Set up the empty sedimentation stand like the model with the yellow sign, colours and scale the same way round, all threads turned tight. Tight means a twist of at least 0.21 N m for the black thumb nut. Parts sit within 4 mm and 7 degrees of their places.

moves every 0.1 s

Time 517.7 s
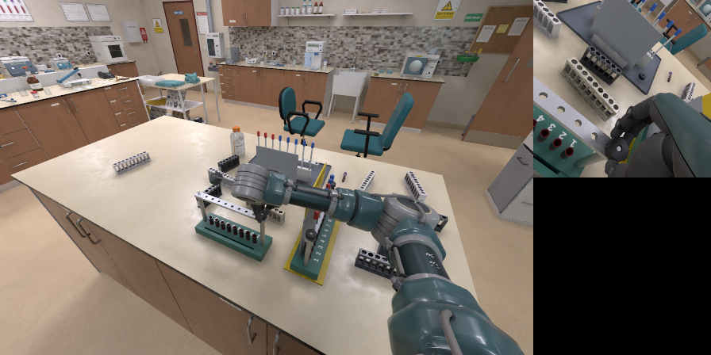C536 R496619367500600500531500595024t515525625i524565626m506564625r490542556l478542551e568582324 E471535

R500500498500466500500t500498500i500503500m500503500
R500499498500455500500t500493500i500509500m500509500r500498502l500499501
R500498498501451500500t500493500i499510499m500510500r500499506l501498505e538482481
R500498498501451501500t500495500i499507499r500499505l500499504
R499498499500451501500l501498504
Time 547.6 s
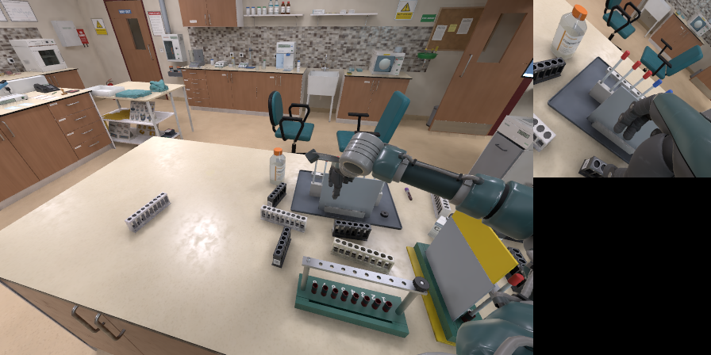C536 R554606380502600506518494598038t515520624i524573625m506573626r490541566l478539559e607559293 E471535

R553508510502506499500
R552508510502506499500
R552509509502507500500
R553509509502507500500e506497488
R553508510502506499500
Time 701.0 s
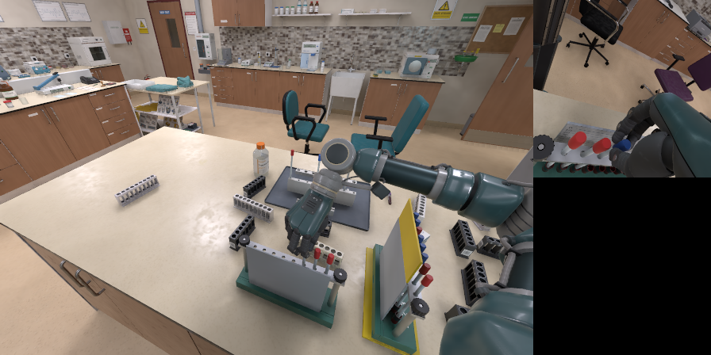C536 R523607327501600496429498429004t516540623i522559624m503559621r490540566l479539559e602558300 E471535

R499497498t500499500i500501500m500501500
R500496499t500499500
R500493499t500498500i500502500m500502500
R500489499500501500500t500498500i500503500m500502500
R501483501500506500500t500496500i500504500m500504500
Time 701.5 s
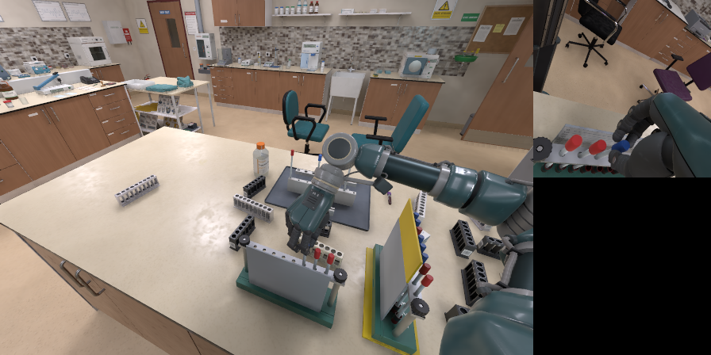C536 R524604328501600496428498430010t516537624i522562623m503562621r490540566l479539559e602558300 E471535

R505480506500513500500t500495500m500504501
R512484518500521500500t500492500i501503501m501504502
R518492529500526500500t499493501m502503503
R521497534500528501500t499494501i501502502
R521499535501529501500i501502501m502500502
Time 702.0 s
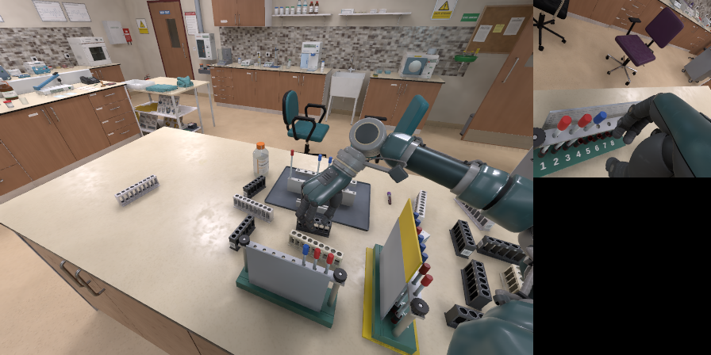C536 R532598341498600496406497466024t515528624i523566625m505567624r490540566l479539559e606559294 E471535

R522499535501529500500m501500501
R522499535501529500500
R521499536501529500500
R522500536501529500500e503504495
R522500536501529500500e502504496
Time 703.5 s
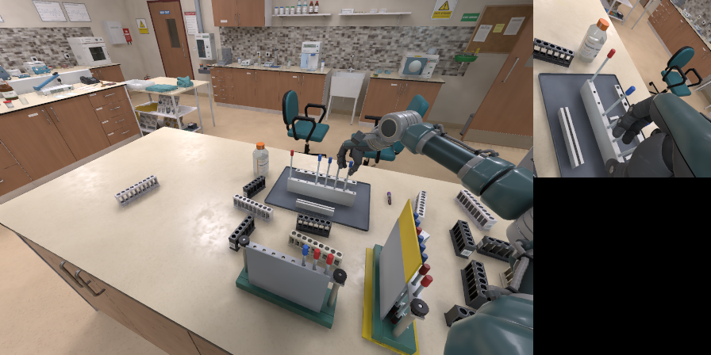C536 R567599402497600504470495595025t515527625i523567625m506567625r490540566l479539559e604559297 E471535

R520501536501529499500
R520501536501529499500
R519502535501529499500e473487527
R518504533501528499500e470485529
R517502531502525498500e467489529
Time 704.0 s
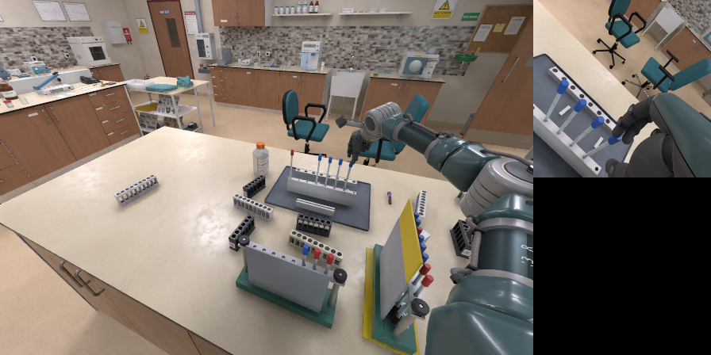C536 R579600422500600506522494597025t515527625i523567625m506567625r490540566l479539559e592554310 E471535

R513507523501519498500
R508508515501513499500
R504506506501507499500
hold
hold
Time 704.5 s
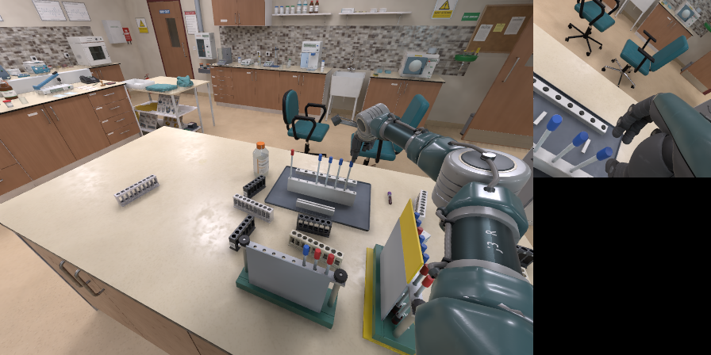C536 R583603428503600507537493593025t515527625i523567625m506567625r490540566l479539559e583553317 E471535

R498498497500500500500
R498499498
hold
R498501498
R497508497
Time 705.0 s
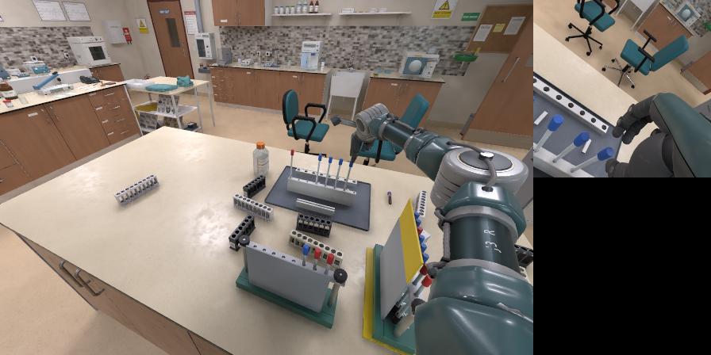C536 R582604428503600507537493593025t515527625i523567625m506567625r490540566l479539559e583553318 E471535

R496516497
R497518498
R498515498
R499508497
hold
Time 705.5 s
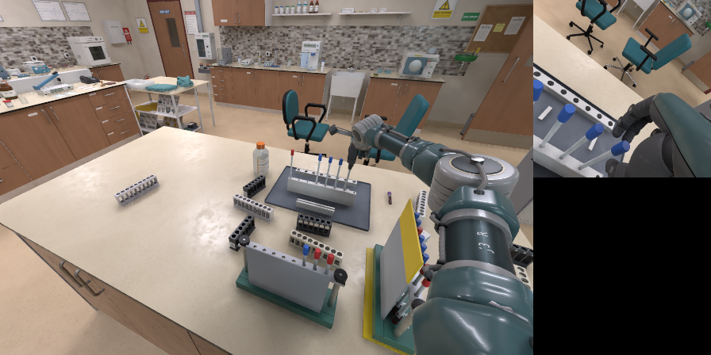C536 R582611428503600506537493593025t515527625i523567625m506567625r490540566l479539559e582556318 E471535

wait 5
R499498497
hold
hold
hold
Rt500506500i499497500m499497500
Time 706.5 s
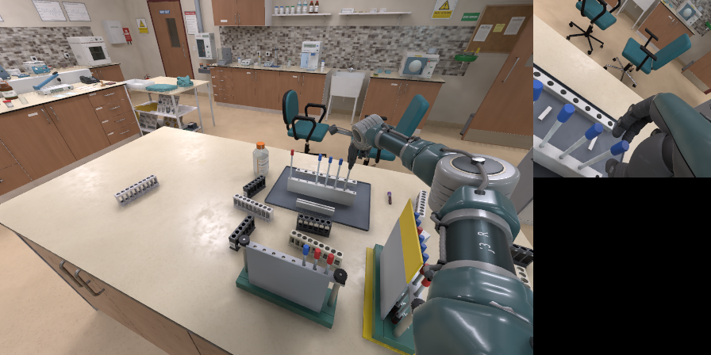C536 R582611428503600507537493593025t515527625i523567625m506567625r490540566l479539559e583556318 E471535

Rt501509499i499494499m499494498
Rt501509499
Rt501510498i499494498m499494497
Rt501509498i499494498m499495497
Rt501509498i499494498m499495497
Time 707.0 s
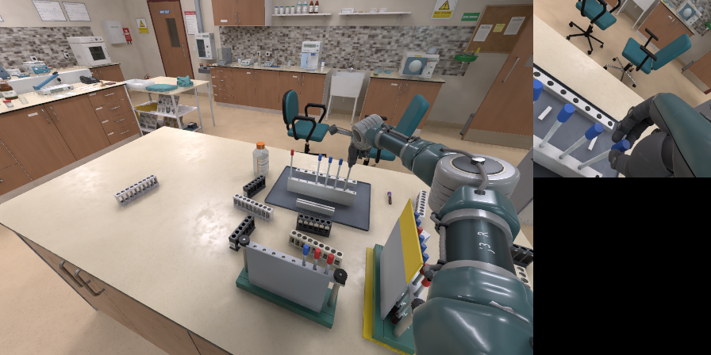C536 R582611428503600507537493593006t516538623i522559624m504560622r490540566l479539559e583556318 E471535

Rt501509498i499494498m500495497
Rt500510497m500495497
Rt500512496
hold
hold
R499487497m501495498
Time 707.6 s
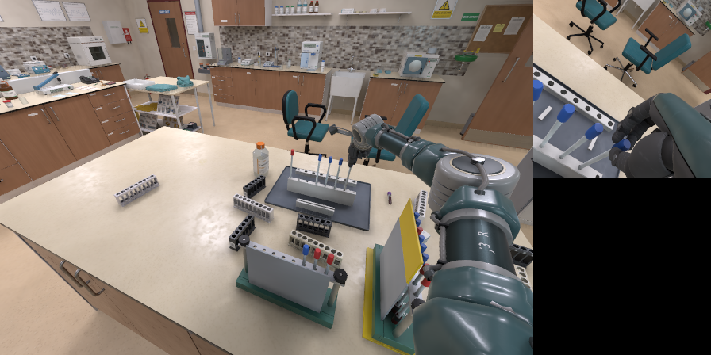C536 R582611428502600506537493593004t516540623i522559623m503559621r490540566l479539559e583556318 E471535

R499475497
R499469497
R499468497
R499464497
R500463494e497486501
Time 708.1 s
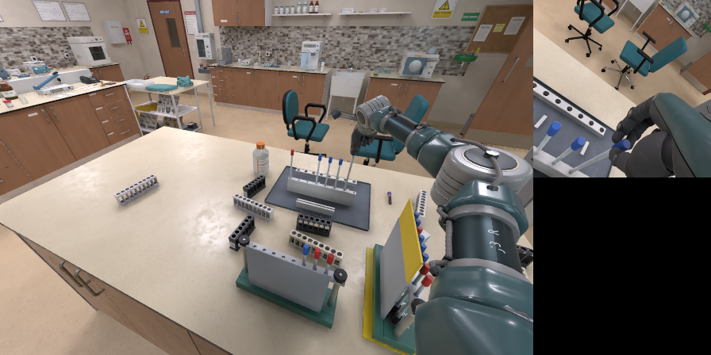C536 R582596428503600507537493592004t516540623i522559623m504559622r490540566l479539559e583551318 E471535

R506467481
R513474467
R515482463
R512489470
R505495484
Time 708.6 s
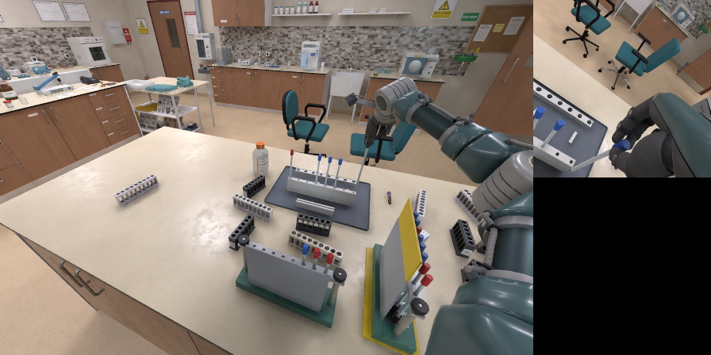C536 R587584415503600507537492592004t516540623i522559623m504559622r490540566l479539559e594550308 E471535

hold
hold
hold
hold
hold
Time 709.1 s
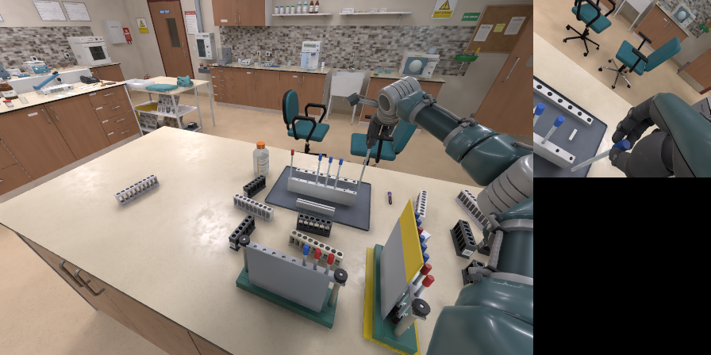C536 R587583414503600506537493592004t516540623i522559623m504559622r490540566l479539559e596551307 E471535

R501499496
R501499497
hold
hold
hold
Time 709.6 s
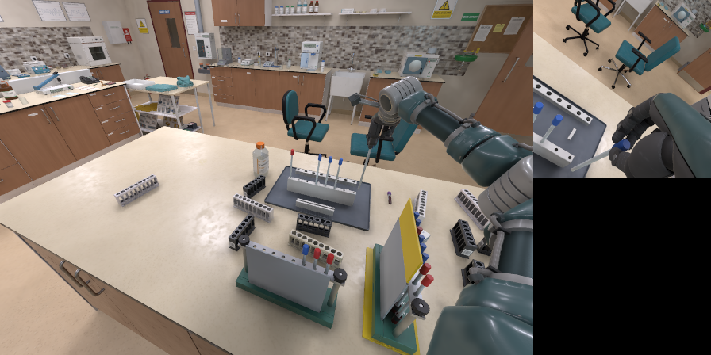C536 R588583414503600507537493592004t516540623i522559623m504559622r490540566l479539559e596551306 E471535

R492496488500491500500
R483494477500482500500
R478493469500475500500
R475492466500471500500
R473491465499469500500
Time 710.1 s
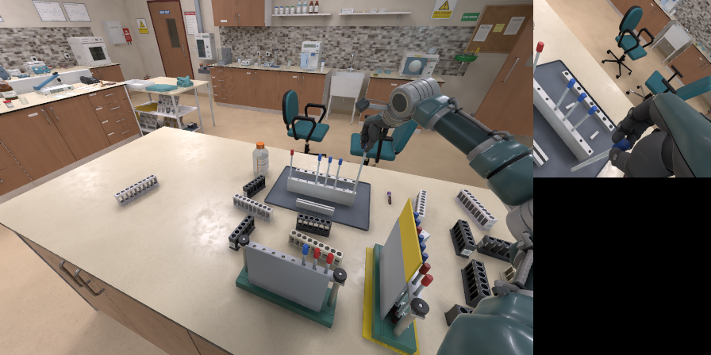C536 R578581402500600507499493600004t516540623i522559623m504559622r490540566l479539559e603555298 E471535

R472492465499469501500
R471492466499468501500
R472492465499468501500
R472492465499468501500
R472492465499469501500
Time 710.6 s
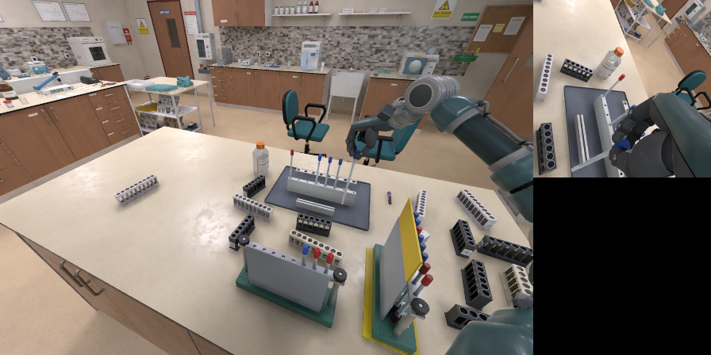C536 R563577384497600504445495583004t516540623i522559623m504559622r490540566l479539559e607559292 E471535

R471492465499469500500
R471492465499468500500
R471492465499468500500
R471492465499468501500
R472492465499469501500
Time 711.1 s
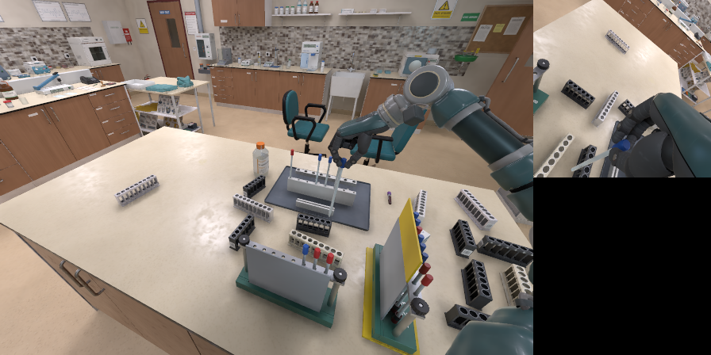C536 R548573366496600501408496540004t516540623i522559623m504559622r490540566l479539559e607559292 E471535

R472492465499469500500
R471492465499468500500
R470492465499468500500
R471493466499468500500
R471493465499469499500e489487513
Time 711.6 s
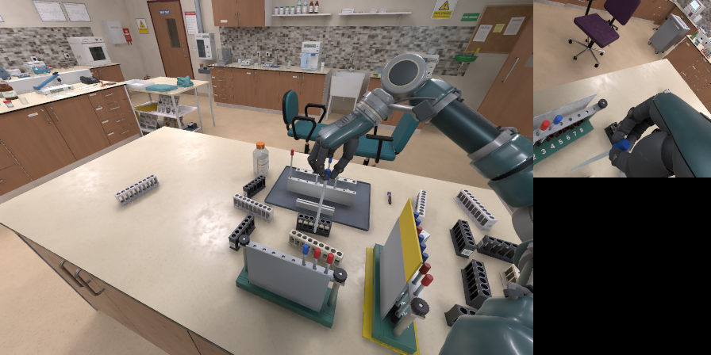C536 R534570348497600498401497484004t516540623i522559623m504559622r490540566l479539559e604556297 E471535

R471493465499469499500e488485514
R471494465499469500500e487486515
R473496468499471500500e486488515
R476498471499474499500
R482502477499480500500
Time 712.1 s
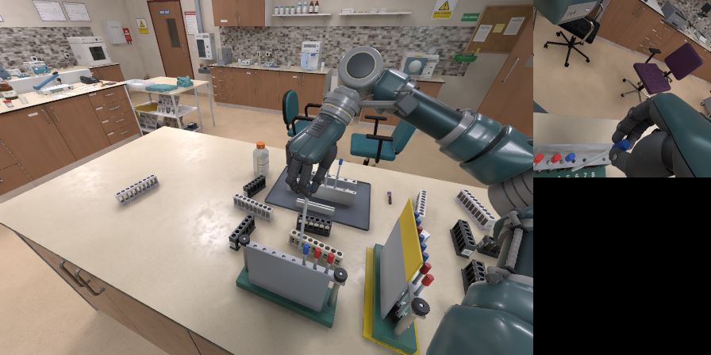C536 R520568332500600496423498437004t516540623i522559623m504559622r490540566l479539559e597548305 E471535

R487505483499486500500
R493504490500492500500
hold
hold
hold
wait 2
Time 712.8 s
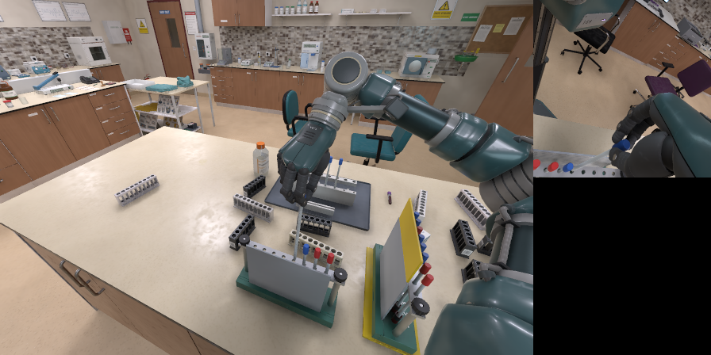C536 R518569329500600496429497429004t516540623i522559623m504559622r490540566l479539559e595547307 E471535

R498500499
R497500500
hold
hold
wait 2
R499501498
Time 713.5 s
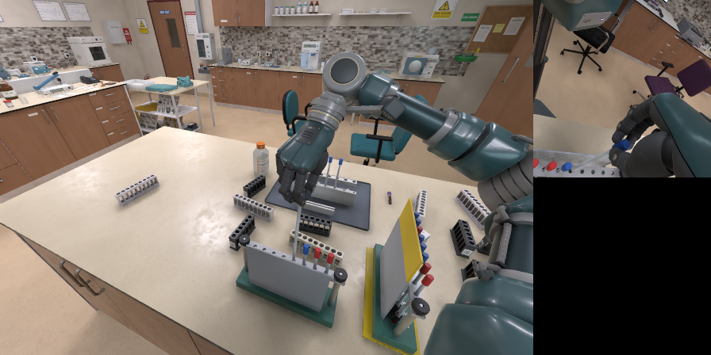C536 R517569330500600496429497429004t516540623i522559623m504559622r490540566l479539559e594547308 E471535

R499503499
R499505499500500499500
R499505498
R499505498
R499505498
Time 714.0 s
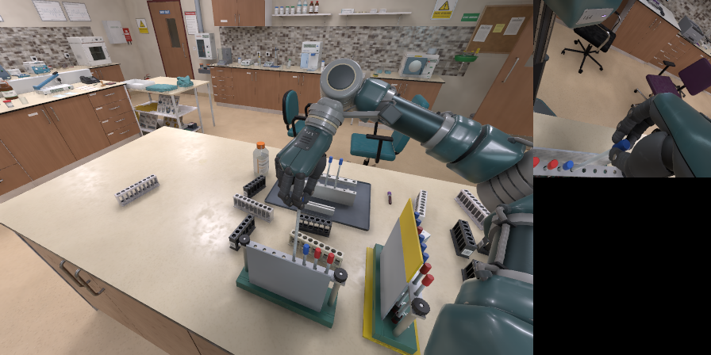C536 R517572330501600496429498430004t516540623i522559623m504559622r490540566l479539559e595547308 E471535

R500504498
hold
hold
hold
R499512498
R499526498
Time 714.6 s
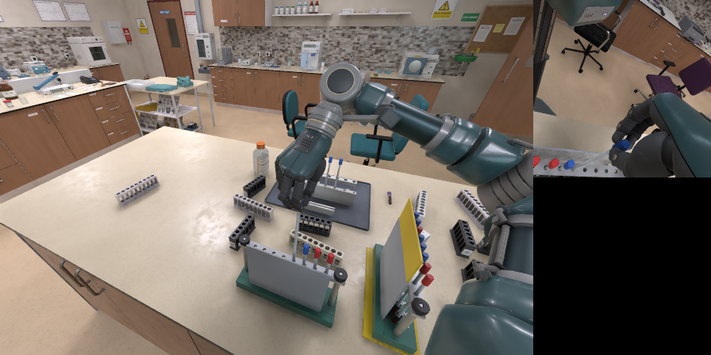C536 R517575330501600496429498429004t516540623i522559623m504559622r490540566l479539559e595548307 E471535

R499535498
R500538498
R500540498
R499539498e504505496
R499536498
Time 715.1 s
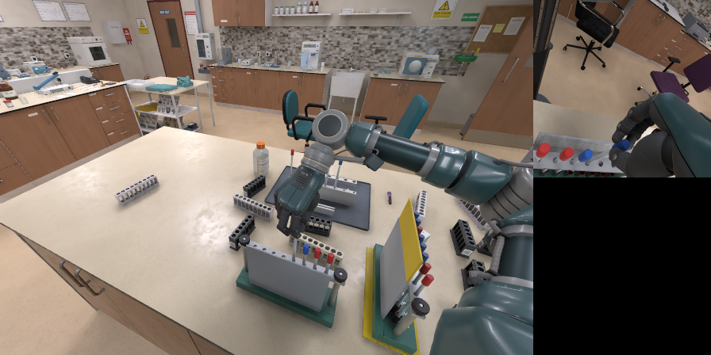C536 R517596330501600495429498429004t516540623i522559623m504559622r490540566l479539559e597553306 E471535

R499531499
R500524498
R500516498
R499507498
hold
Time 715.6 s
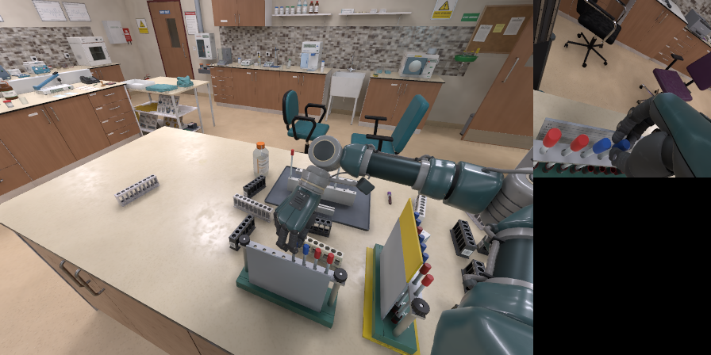C536 R517607330501600495429498429004t516540623i522559623m504559622r490540566l479539559e597555306 E471535

hold
hold
Rt500508497i500496499m500496498
R500498499t500503499i500499499m500499499
R500497499t500499500i500501500m500501500
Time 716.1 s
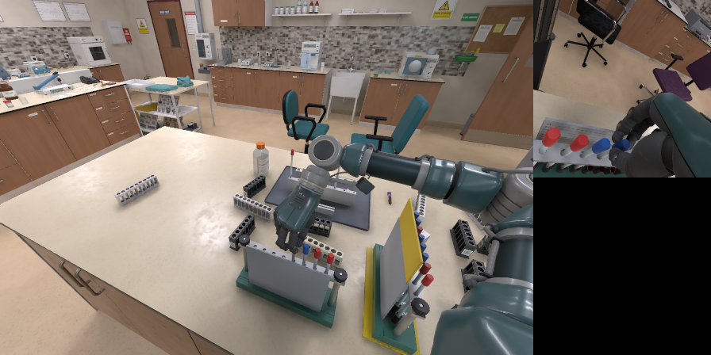C536 R517607330501600495429498429005t516539624i522559623m503560622r490540566l479539559e597555306 E471535

R499496498t500499500i500501500
R499493498t500498500i500502500m500502500
R500489498500501500500t500498500i500503500m500502500
R502483502500506500500t500496500i499505500m500504500
R505480507500513500500t500495500i500504501m500504501
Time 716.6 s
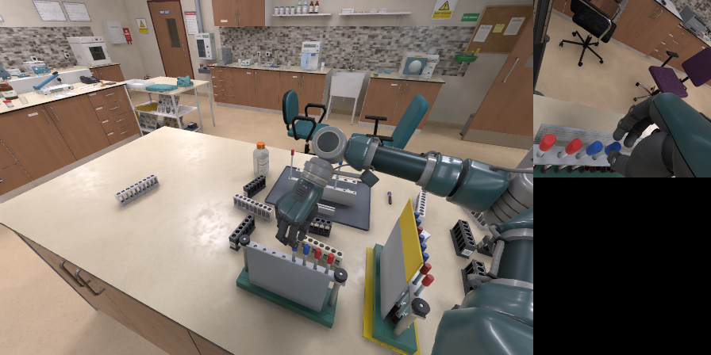C536 R518601331501600495425498434013t516536624i521564624m503564622r490540566l479539559e598555305 E471535

R511485518500520501500t499492500i501503501m501504502
R517491529501526501500t499492500m502503502
R520496534500529500500t499494501i502501501m502501502
R521498535500529500500
R520500536501529500500i501501501m501500501
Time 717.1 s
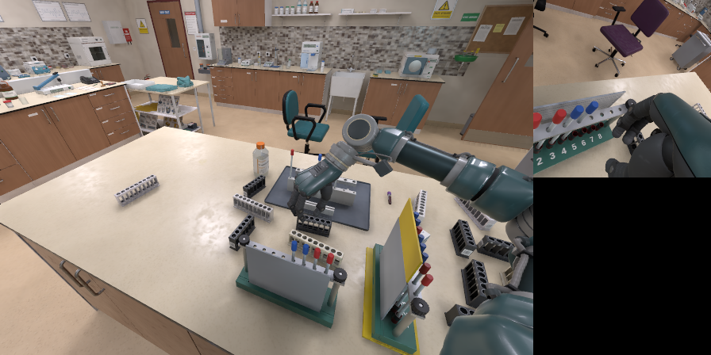C536 R527598348498600496403497477025t515527624i524567625m506567625r490540566l479539559e603557298 E471535

R520500536501529500500
R521500536501529500500
R521499536501528500500
R521499536501528500500
R521500536501529500500
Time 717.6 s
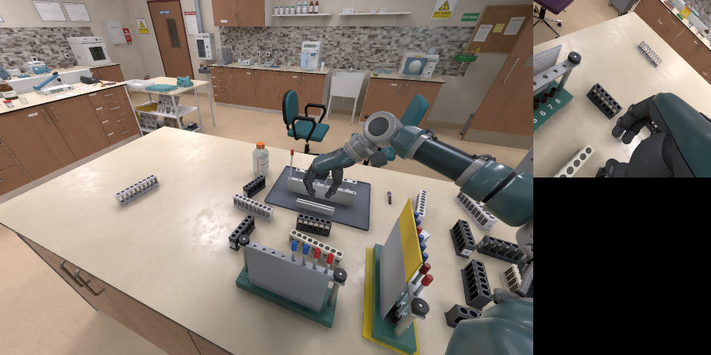C536 R539598369496600498405496530026t515527625i524567626m506567625r490540566l479539559e605559295 E471535

R521501536502529500500
R520500536502529500500
R520499536501529500500
R520500536501529499500
R520500536501529499500
